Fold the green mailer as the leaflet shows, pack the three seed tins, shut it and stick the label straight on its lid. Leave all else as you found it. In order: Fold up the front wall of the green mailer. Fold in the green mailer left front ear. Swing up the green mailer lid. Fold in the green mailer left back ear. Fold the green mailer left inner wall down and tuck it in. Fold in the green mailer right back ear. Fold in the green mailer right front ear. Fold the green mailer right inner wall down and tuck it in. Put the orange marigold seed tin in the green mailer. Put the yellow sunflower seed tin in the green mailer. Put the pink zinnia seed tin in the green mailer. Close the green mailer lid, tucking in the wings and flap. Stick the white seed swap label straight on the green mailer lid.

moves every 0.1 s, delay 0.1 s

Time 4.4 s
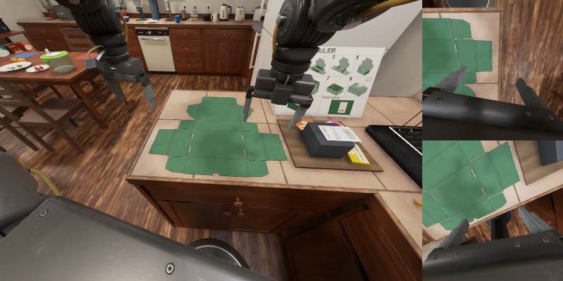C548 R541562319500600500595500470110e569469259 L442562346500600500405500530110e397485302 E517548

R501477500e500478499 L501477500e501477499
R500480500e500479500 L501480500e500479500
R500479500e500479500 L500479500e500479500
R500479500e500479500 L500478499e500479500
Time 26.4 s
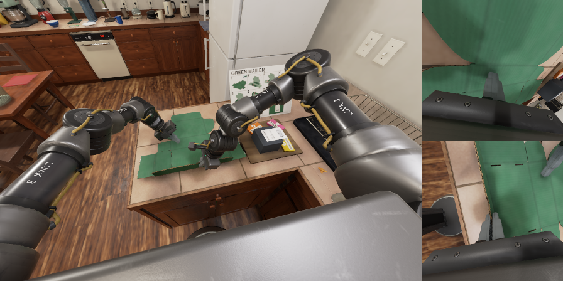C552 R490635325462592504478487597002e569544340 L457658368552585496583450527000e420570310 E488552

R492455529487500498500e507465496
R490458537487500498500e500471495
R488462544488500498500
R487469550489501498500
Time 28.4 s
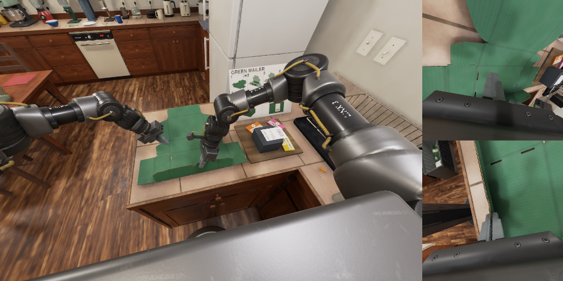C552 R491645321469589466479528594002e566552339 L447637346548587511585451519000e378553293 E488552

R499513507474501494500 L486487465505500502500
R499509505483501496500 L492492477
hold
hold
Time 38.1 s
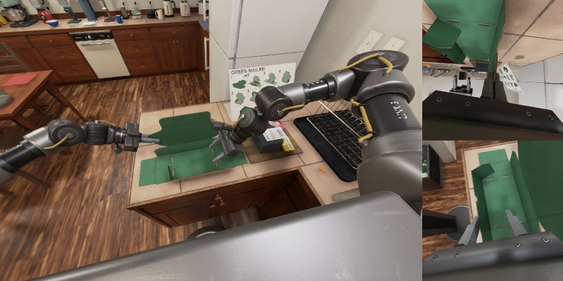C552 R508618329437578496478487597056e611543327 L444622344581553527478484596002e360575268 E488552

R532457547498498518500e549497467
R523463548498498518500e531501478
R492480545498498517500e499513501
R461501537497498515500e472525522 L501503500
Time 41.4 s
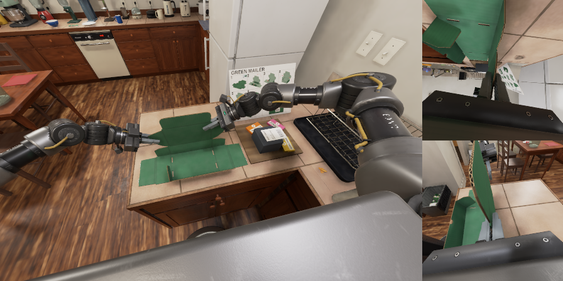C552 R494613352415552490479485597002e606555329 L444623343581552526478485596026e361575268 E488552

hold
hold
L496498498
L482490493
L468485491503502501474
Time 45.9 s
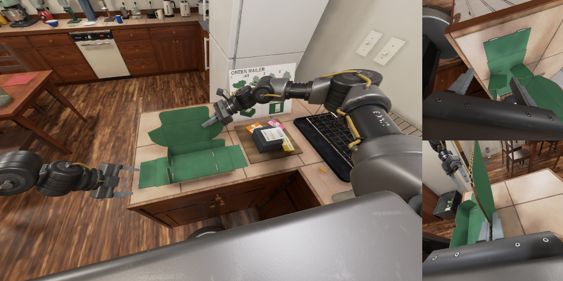C552 R493613357417553480479504598002e600555333 L420640296544587522503474597080e346562241 E488552

L478522490484487498500e500499500
L492508496493495500500e500498502
R501500500 Le500499502
hold
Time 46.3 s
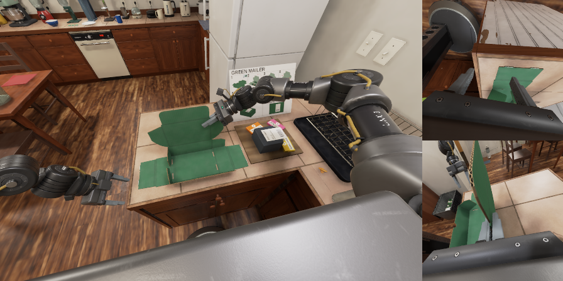C552 R493613357417553480478504598002e600555332 L414645293544589514491489599080e346562240 E488552

L500500500
hold
hold
hold
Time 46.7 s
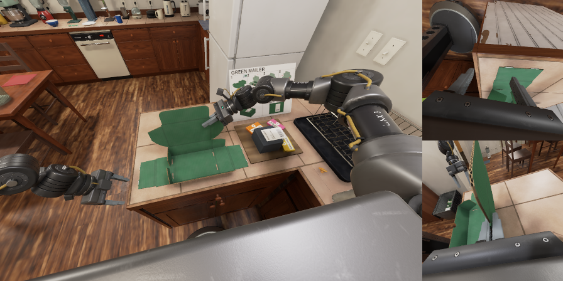C552 R493613357417553480479504598002e600555332 L414645294543589514491489599080e346561241 E488552

L500499498
hold
hold
hold
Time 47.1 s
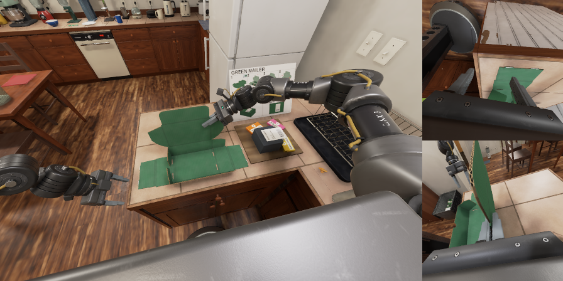C552 R493613357417553480479504598002e600555332 L414645293543589514491489599080e346561240 E488552

R505499501500500503500 L500510501
R510498502499500505500 L500520503
R512497503499500507500 L500525503
R511497503499500507500 L503523503
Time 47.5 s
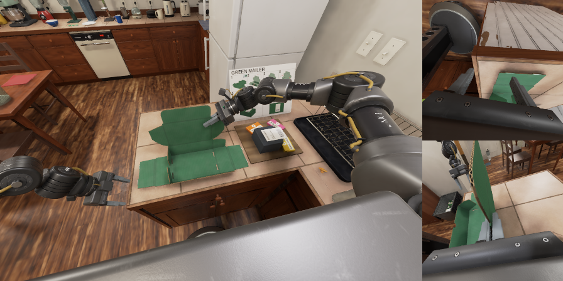C552 R496612358415548479478504598002e604557331 L414651294543589514491489599080e347565242 E488552

R507500501499500505500 L515515504501497497500
R503502500 L528505506502495494520
R500503499500500500500 L535492503505493496500
R498504499500500499500 L537482500508491499524
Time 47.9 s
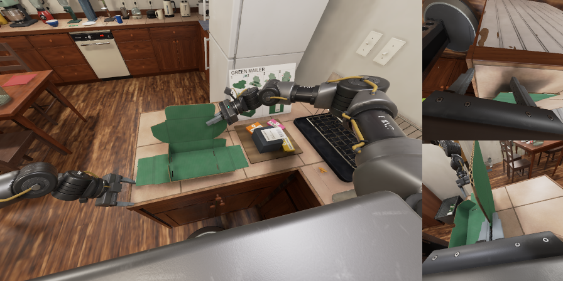C552 R498611358413546479478503598002e605557330 L422655296547587517486488598080e349570245 E488552

R492502498500500499500 L542475502510489501500e505505512
R489500497501500497500 L545473505510487501500e511506527
R490500498501501497500 L546479507507485503500
R492502499501501498500 L545486508504484504494
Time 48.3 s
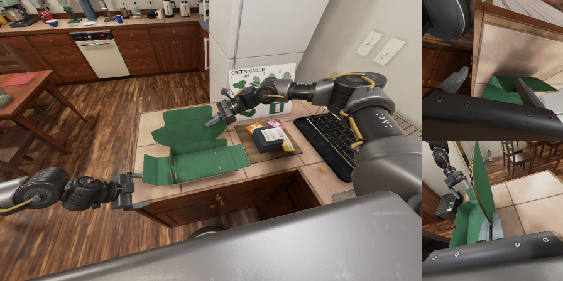C552 R495612357417552479477504597002e602555332 L441645297539584538466474590104e353573255 E488552

R495503500 L539490510503484504500e550491590
L528493511501485503500e559469590
L519496511500486503500e571454587
R499501500501501498500 L516498510500487503500e590448581
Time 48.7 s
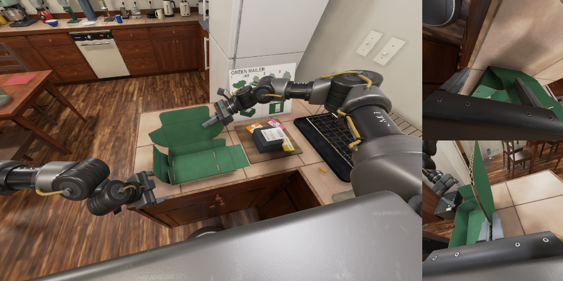C552 R493613357417551479477504597002e600556332 L453642300526584547448471580098e377564290 E488552

L511497514500489503488e586452560
L503496524501492504500e551467530
L497497530501496506494
L494497530502499506500
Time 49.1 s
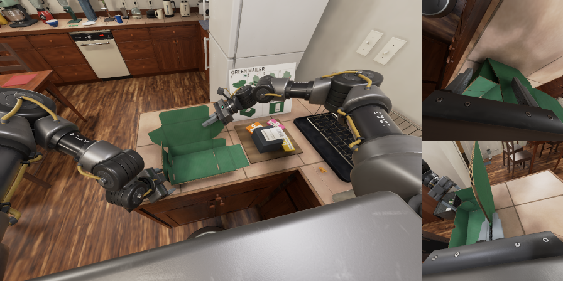C552 R493612357417551479478504597002e600555332 L456640307517584551440468573080e399549305 E488552

L494499526501500506500
L497499522501502507500
L499500517500503507500
L500500510
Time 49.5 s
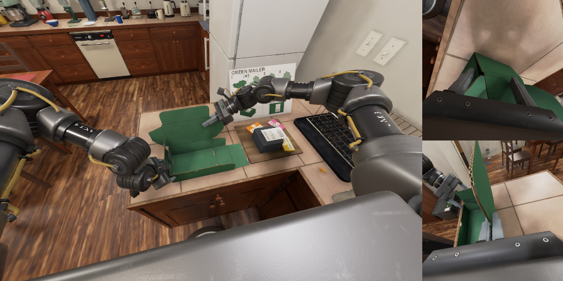C552 R493612357417552480478502598002e601555332 L455640317510585552445462574080e402546307 E488552

hold
hold
L506501505502503505500
L512501507503507510500
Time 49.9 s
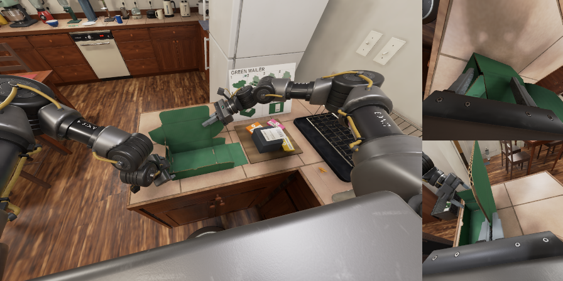C552 R493612358417552481479502598002e601555332 L455640318508586551447461575080e404546308 E488552

L516502509501509513500
L515504508498509513500
L515508507495509513500
L513511506492508513500
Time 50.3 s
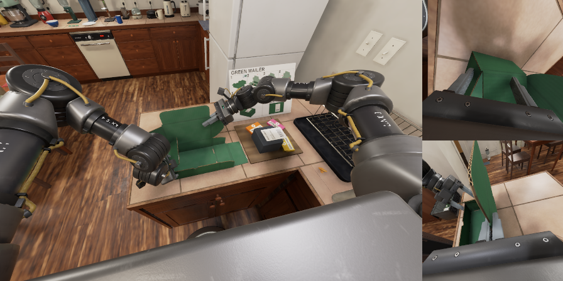C552 R493612358417552481479501598002e600555332 L461641321498587549467453582080e420543312 E488552

L511514505490508510500
L509516504490507507500
L506513503493505503500
L504511502
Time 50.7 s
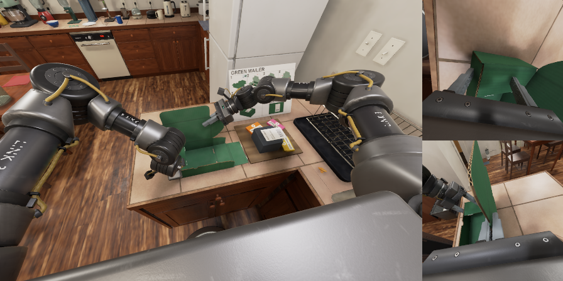C552 R493612358417552481479501598002e601555333 L465646322491592539480460589080e426545313 E488552

hold
hold
hold
hold
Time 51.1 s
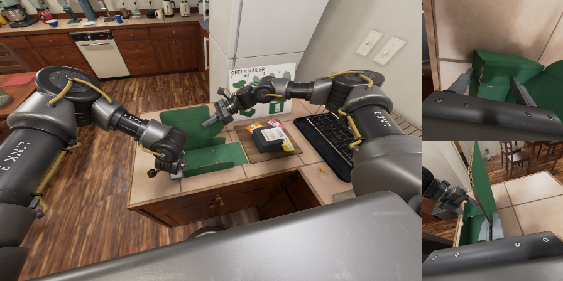C552 R493612358417552481479502598002e601555332 L466646322492592538480461590080e426545313 E488552

hold
L497510501494501500500e492504499
L494519501489503499500e481510498
L489522500488503498500e475513496
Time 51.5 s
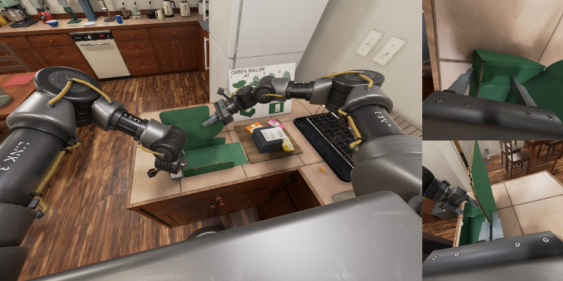C552 R493612358417552481479502598002e600556332 L465650322493595531482468593080e422547313 E488552

L483519498490505498516
R500501498 L476511494492520503500
L471505491495539509500
R502500498 L472501495499549513500e477499493
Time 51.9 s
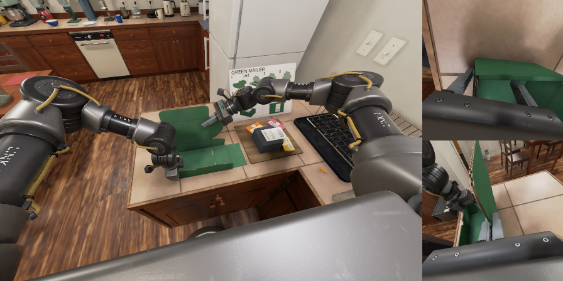C552 R493612357416551481479503598002e601556332 L458654320496598522512479597096e412548310 E488552

R503500498 L473501502504551515473e482502494
Re499493501 L480500511507550518500e489507495
R503500499 L487498519510549522460e502507501
L498497521511548525460e514512504
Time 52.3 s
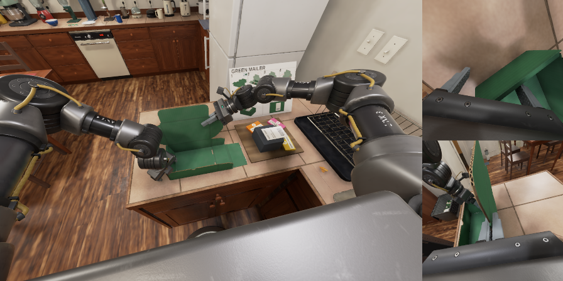C552 R493612356416551481480503598002e601555332 L451653323494594533572481567082e408549309 E488552

L507498518511544525460
L510497511507527517460
L508497505503511507460
L502497501501502502468
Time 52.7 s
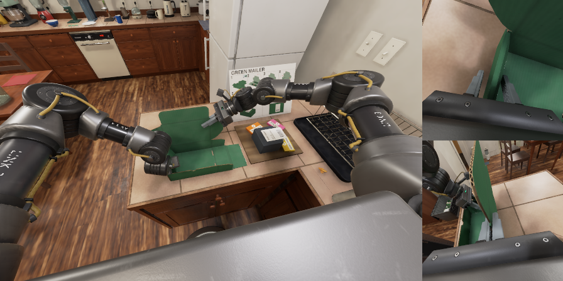C552 R493613356416552481480502598002e601556332 L454653329490587548598499522027e415553311 E488552

L499496500
R498501497
hold
hold
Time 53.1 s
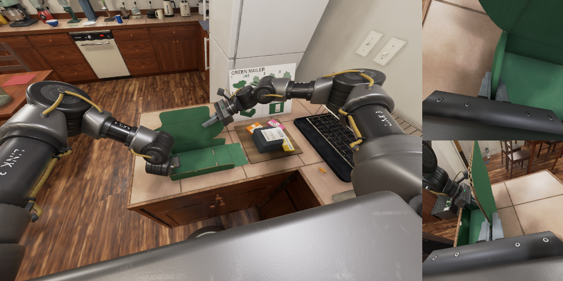C552 R494613357417553481479502598002e602555332 L454652329490587548598500521008e416552311 E488552

hold
hold
hold
L500504502501499500508
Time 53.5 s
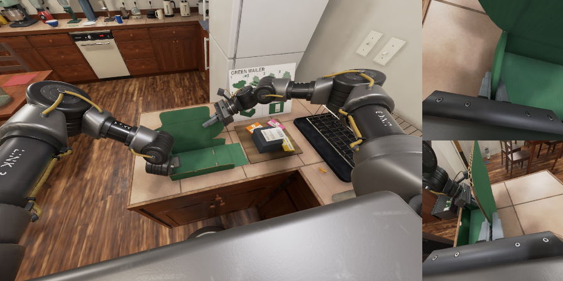C552 R494612357417553481479502598002e601555332 L454652329490587548598500521008e415552311 E488552

L501509502
L501512500
L501515500500499500508
L501515501
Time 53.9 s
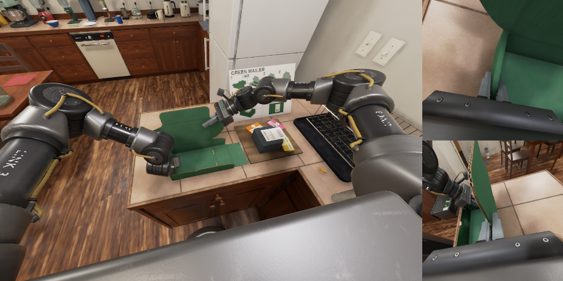C552 R494613357417553482479501598002e601555332 L454655330490587549598500521010e415555311 E488552

L500513501
L500514501
L500515502e502519499
Le503521498
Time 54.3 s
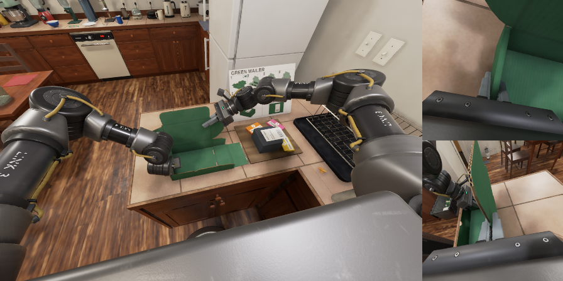C552 R494613357417553482479501598002e601555333 L454656330490588546598500521010e413556311 E488552

hold
hold
L500507503505499501490
R498502499498499499523 L500501503
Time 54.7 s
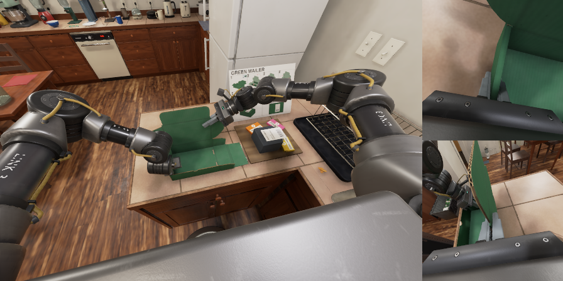C552 R494612357417553482479501598002e601555333 L454656330491589545598500521009e412557310 E488552

L500500503
L500500503
R500499500
R502500501 L498502500
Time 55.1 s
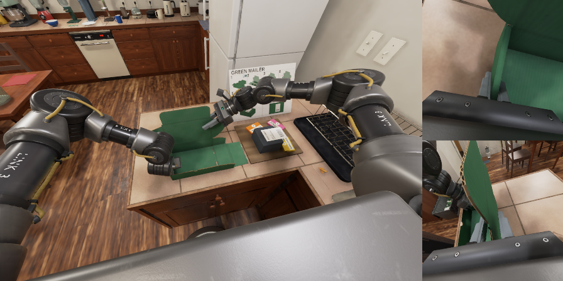C552 R493613356418553480479503598025e601554332 L454655330489587548598500522009e414556310 E488552

R510501504 L491502499
R519502506 L484502497
R523501506 L479502496
R523501505 L478502495
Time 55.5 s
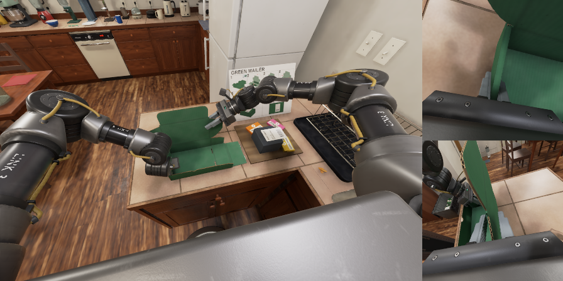C552 R500613358418553480479503598025e604554330 L449655329490587548598499522009e408556308 E488552

R523501505 L478502495e475505491
R522503506502499500475 L478502495e473510487
R515508506516492502500 L478502496e472508487
R506514505532485504500 L478502496e474505487
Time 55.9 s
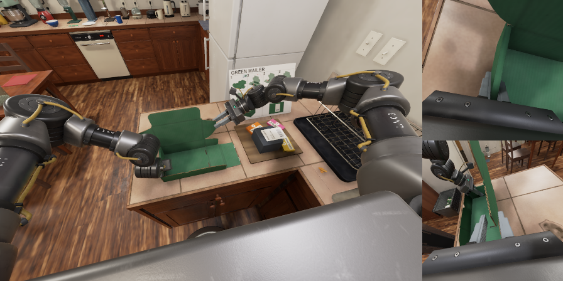C552 R508615360418554481474494596024e609553328 L441655327489587548598500522009e398558304 E488552

R498520504541481504500 L478503495
R492523504542480504500e492501505 L478503495
R485525504542480504500e488506506 L478502495
R481527505542481505500e487510505 L479502496
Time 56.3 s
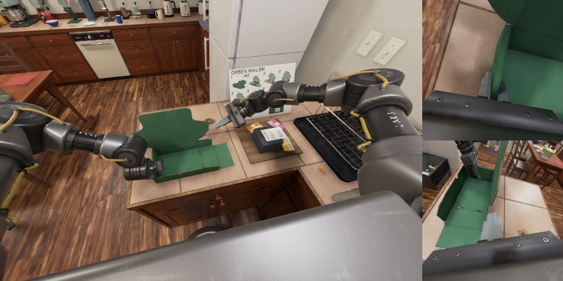C552 R507622362419557490454447571000e606554330 L434655326490587548598500522009e388558300 E488552

R485528505542481505500 L486503497
R492528506543480504500
R494527506543480504500
R492526505542481505500
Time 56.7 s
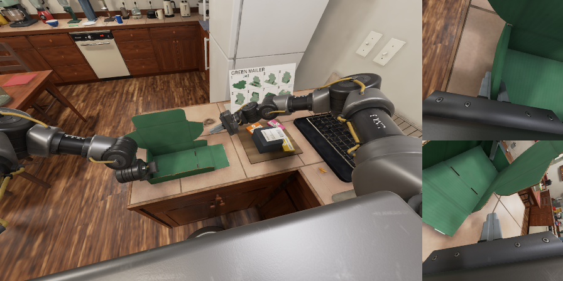C552 R502634364416555500446417513000e602560331 L430655325490587548597499522009e385558297 E488552

R486524501541481505500
R481522498538482504500
R478519496525489503500
R480516493
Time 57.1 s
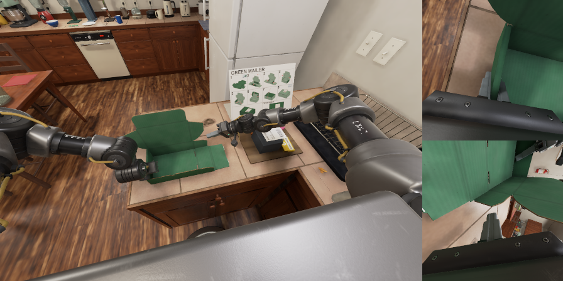C552 R494645364412547506456425451000e596570332 L430655325490587548598500522009e385558297 E488552

R491510481
R502504468
R501500460
R491500459
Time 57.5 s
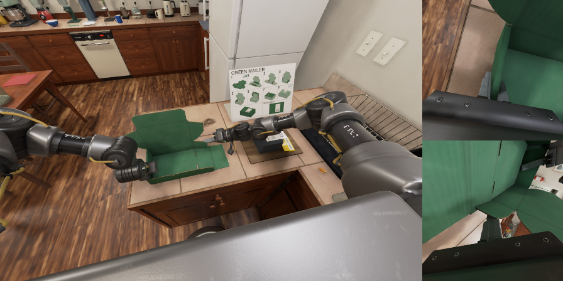C552 R492647353412546507456425450000e598572330 L430655325490587548598500520009e384558297 E488552

R477500465
R466500474
R462500488
R462500499
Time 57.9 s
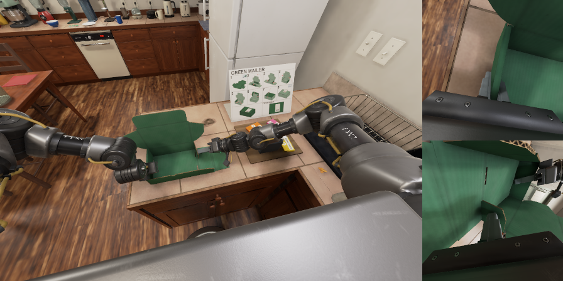C552 R480647342412547507456425450000e591576331 L430655325490587548598499521009e384558297 E488552

R468500508
R476500513
R483500515
R492497512500500499500
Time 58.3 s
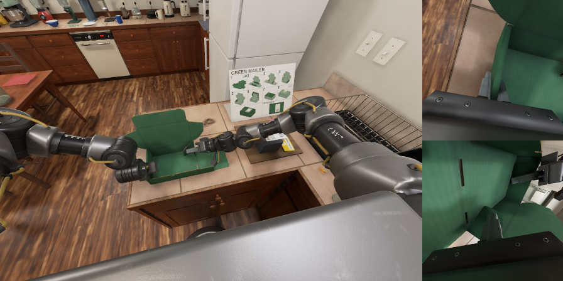C552 R470647346412546507457425450000e582577334 L429655325489587547597500522009e385558297 E488552

R510482496499502494500e508474506
R529467479499505489500e525455506
R542468466499506486500e534453502
R548479460498505486500e532460498
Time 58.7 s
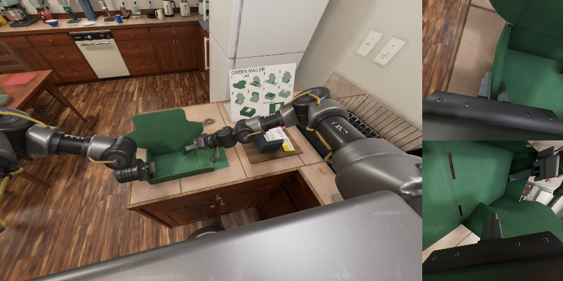C552 R477639342417556510447430453000e590563335 L430655324490587547598500522009e385558297 E488552

R549488457498505486500e530471495
R548495456498506486500e526485492
R542508453498506485500e512497496
R532522454497505485500e494510501
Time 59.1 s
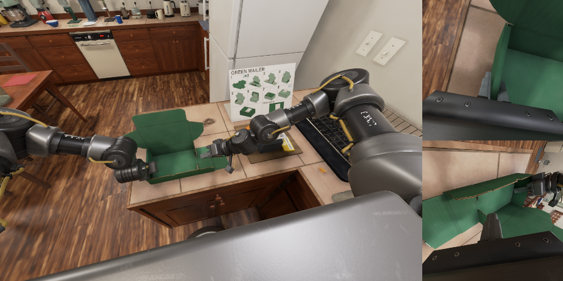C552 R497634324431571515430440460000e599556333 L429655325490587548598500522009e385558297 E488552

R514541470497505485500e472523507
R497552490498505486500
R491537511497503490500 L499503500501500500500
R492512524495501495500
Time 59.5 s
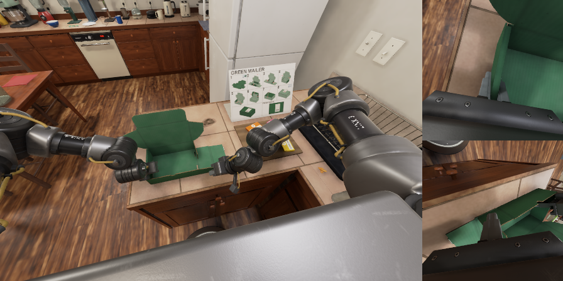C552 R501651314447583517418454467000e586564336 L429655325489587548598500522009e385558297 E488552

R489498531493500498500
R481496530491500498500
R469496523489500498500
R462497513488500497500e459490506
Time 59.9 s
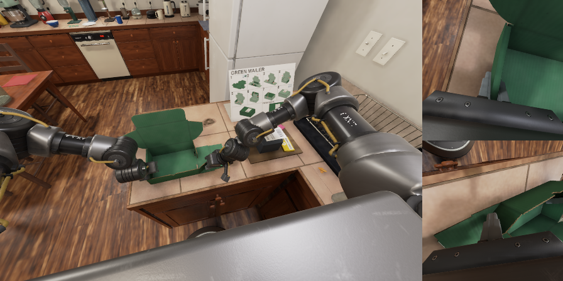C552 R493651327450587505416453473000e579558338 L429655325488587547597500523009e385558298 E488552

R461499501488500497500e458493505
R465500490488500497500 L500502500
R473501481489500498500
R481502476491500498500
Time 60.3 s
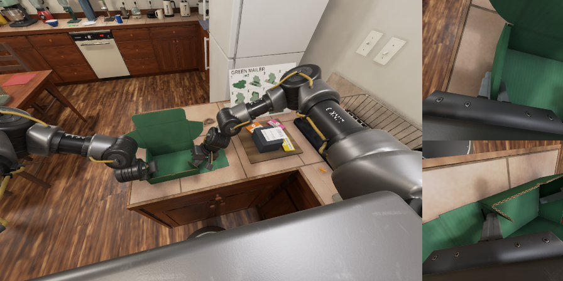C552 R480650325454588492414453481000e564557339 L430654325489587547598500522009e385557297 E488552

R490502478493500498500
R494502483494500499500
R498502490
hold
